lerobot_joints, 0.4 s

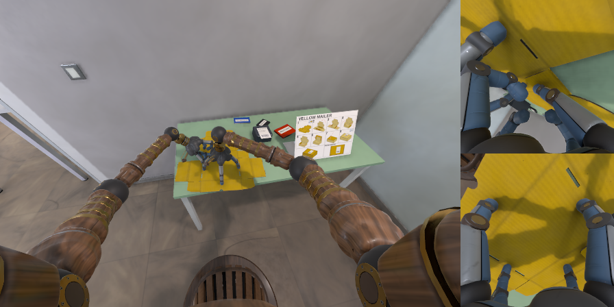R joints 18 57 -81 80 56 -92 59, 695 17 17, 0 0 -100, 100 0 0, 195, tips 0 -110 179, 110 0 179, 0 111 179, -110 0 178. L joints 35 53 -73 63 90 -68 -71, 810 98 26, 7 -67 -73, -7 73 -68, 15, tips 0 0 179, 34 0 132, 0 -34 132, -34 0 132. Torso joints 375. Base. Camera 112 -4 817, 66 -4 -75, -6 -100 0
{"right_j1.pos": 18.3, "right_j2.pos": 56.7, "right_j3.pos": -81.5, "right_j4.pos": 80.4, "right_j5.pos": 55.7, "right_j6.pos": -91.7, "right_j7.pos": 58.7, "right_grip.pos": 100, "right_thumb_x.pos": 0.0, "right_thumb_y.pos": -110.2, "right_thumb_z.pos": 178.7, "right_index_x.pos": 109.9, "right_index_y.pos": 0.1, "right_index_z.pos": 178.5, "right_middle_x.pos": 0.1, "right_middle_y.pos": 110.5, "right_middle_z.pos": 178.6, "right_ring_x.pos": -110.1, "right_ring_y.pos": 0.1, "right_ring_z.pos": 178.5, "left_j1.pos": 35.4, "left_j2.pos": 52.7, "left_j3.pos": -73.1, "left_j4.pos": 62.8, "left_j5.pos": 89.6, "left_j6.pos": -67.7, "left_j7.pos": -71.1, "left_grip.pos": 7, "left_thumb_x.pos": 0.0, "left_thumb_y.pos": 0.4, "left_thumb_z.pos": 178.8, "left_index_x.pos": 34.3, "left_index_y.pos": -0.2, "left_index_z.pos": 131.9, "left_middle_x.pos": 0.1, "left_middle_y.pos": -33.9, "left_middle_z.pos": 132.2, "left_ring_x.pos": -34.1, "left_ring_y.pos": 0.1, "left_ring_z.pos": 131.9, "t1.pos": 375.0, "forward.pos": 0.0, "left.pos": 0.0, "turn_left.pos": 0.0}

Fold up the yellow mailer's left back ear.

{"right_j1.pos": 18.3, "right_j2.pos": 55.9, "right_j3.pos": -82.2, "right_j4.pos": 79.5, "right_j5.pos": 54.9, "right_j6.pos": -90.3, "right_j7.pos": 58.2, "right_grip.pos": 95, "right_thumb_x.pos": 0.0, "right_thumb_y.pos": -101.5, "right_thumb_z.pos": 181.6, "right_index_x.pos": 103.2, "right_index_y.pos": 0.3, "right_index_z.pos": 180.8, "right_middle_x.pos": 2.0, "right_middle_y.pos": 104.6, "right_middle_z.pos": 180.7, "right_ring_x.pos": -102.1, "right_ring_y.pos": 0.1, "right_ring_z.pos": 181.5, "left_j1.pos": 38.3, "left_j2.pos": 54.7, "left_j3.pos": -71.9, "left_j4.pos": 68.1, "left_j5.pos": 89.3, "left_j6.pos": -71.5, "left_j7.pos": -67.0, "left_grip.pos": 8, "left_thumb_x.pos": 0.0, "left_thumb_y.pos": 1.6, "left_thumb_z.pos": 179.4, "left_index_x.pos": 34.4, "left_index_y.pos": -0.3, "left_index_z.pos": 131.8, "left_middle_x.pos": 0.1, "left_middle_y.pos": -34.0, "left_middle_z.pos": 132.1, "left_ring_x.pos": -34.2, "left_ring_y.pos": 0.2, "left_ring_z.pos": 131.8, "t1.pos": 373.7, "forward.pos": 0.0, "left.pos": 0.0, "turn_left.pos": 0.0}
